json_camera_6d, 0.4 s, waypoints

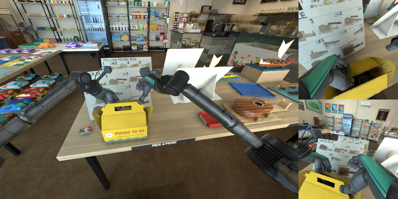R -47 -27 516, -57 56 60, -10 -78 62, 67, tips 15 6 125, 21 88 125, 4 88 125, -12 89 121, -27 89 109. L -159 39 576, 52 80 29, 12 26 -96, 20, tips 15 -29 124, 21 -64 125, 4 -64 125, -13 -64 121, -28 -67 109. Base. Camera 532, 1 -81 -59
{"right": {"position": [-0.047, -0.027, 0.516], "rotation": [-0.818, -0.292, -0.496, -0.101, -0.776, 0.623], "gripper": 0.067, "thumb": [0.015, 0.006, 0.125], "index": [0.021, 0.088, 0.125], "middle": [0.004, 0.088, 0.125], "ring": [-0.012, 0.089, 0.121], "little": [-0.027, 0.089, 0.109]}, "left": {"position": [-0.159, 0.039, 0.576], "rotation": [0.845, -0.533, -0.041, 0.119, 0.263, -0.957], "gripper": 0.020, "thumb": [0.015, -0.029, 0.124], "index": [0.021, -0.064, 0.125], "middle": [0.004, -0.064, 0.125], "ring": [-0.013, -0.064, 0.121], "little": [-0.028, -0.067, 0.109]}, "base": [0.000, 0.000, 0.000]}

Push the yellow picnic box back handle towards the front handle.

{"right": {"position": [-0.047, -0.027, 0.516], "rotation": [-0.817, -0.292, -0.496, -0.101, -0.776, 0.623], "gripper": 0.068, "thumb": [0.015, 0.005, 0.124], "index": [0.021, 0.088, 0.125], "middle": [0.004, 0.087, 0.125], "ring": [-0.012, 0.088, 0.122], "little": [-0.028, 0.091, 0.110]}, "left": {"position": [-0.161, 0.068, 0.578], "rotation": [0.842, -0.539, -0.037, 0.125, 0.262, -0.957], "gripper": 0.019, "thumb": [0.015, -0.031, 0.123], "index": [0.021, -0.064, 0.125], "middle": [0.004, -0.065, 0.125], "ring": [-0.012, -0.062, 0.121], "little": [-0.027, -0.067, 0.109]}, "base": [0.000, 0.000, 0.000]}
